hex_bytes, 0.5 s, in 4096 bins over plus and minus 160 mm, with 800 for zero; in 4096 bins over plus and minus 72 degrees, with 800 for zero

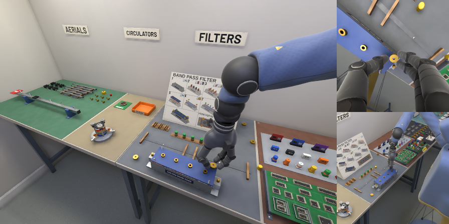R 169 484 357, 0 100 0, 98 0 21, 21, tips 0 -22 176, 15 21 178, -15 21 178. Camera 577, 0 57 82, 100 0 0

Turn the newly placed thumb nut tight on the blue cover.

7E480C86380180D24EE2880081B8008007E27FE8007E1800
